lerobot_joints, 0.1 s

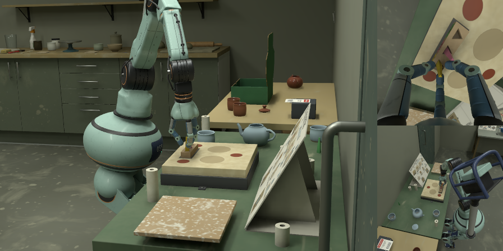R joints 54 23 110 17 46 -66, 253 -348 880, 1 10 -100, 100 0 1, 24, tips 0 -20 147, 17 10 147, -17 10 147. Torso joints 214. Base. Camera 681 -2031 1362, -24 94 -24, 97 24 -3
{"j1.pos": 54.1, "j2.pos": 22.8, "j3.pos": 110.3, "j4.pos": 16.8, "j5.pos": 46.3, "j6.pos": -66.4, "grip.pos": 17, "thumb_x.pos": 0.0, "thumb_y.pos": -19.9, "thumb_z.pos": 146.5, "index_x.pos": 17.0, "index_y.pos": 9.8, "index_z.pos": 146.7, "middle_x.pos": -17.2, "middle_y.pos": 9.7, "middle_z.pos": 146.9, "t1.pos": 213.5, "forward.pos": 0.0, "left.pos": 0.0, "turn_left.pos": 0.0}

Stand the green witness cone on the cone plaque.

{"j1.pos": 54.2, "j2.pos": 22.1, "j3.pos": 110.3, "j4.pos": 16.6, "j5.pos": 46.8, "j6.pos": -66.2, "grip.pos": 20, "thumb_x.pos": 0.0, "thumb_y.pos": -22.9, "thumb_z.pos": 146.5, "index_x.pos": 20.0, "index_y.pos": 11.8, "index_z.pos": 146.7, "middle_x.pos": -20.2, "middle_y.pos": 11.7, "middle_z.pos": 146.9, "t1.pos": 213.5, "forward.pos": 0.0, "left.pos": 0.0, "turn_left.pos": 0.0}
